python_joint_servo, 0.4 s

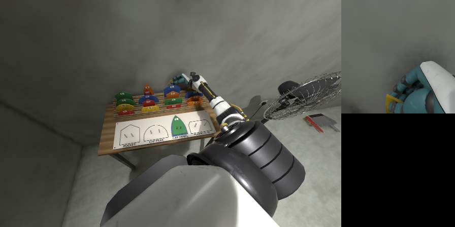R joints 15 44 70 98 -28 11, 582 -470 174, 60 68 -41, 77 -63 10, 2, tips 15 37 126, 21 54 126, 4 55 126, -13 56 122, -28 56 109. Torso joints 427. Base. Head -37 55. Camera 51 -50 727, 46 -34 -82, -60 -80 0
arm.servo_j([0.259, 0.774, 1.221, 1.708, -0.494, 0.199])
arm.gripper.move(0.002)
arm.move_thumb(0.015, 0.037, 0.126)
arm.move_index(0.021, 0.054, 0.126)
arm.move_middle(0.004, 0.055, 0.126)
arm.move_ring(-0.013, 0.056, 0.122)
arm.move_little(-0.028, 0.056, 0.109)
torso.move(0.427)
base.move(0.000, 0.000, 0.000)
head.move(-0.645, 0.953)

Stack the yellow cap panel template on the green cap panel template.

arm.servo_j([0.205, 0.871, 1.375, 1.848, -0.428, 0.022])
arm.gripper.move(0.000)
arm.move_thumb(0.021, 0.083, 0.098)
arm.move_index(0.019, 0.032, 0.114)
arm.move_middle(0.005, 0.043, 0.119)
arm.move_ring(-0.011, 0.047, 0.119)
arm.move_little(-0.027, 0.051, 0.109)
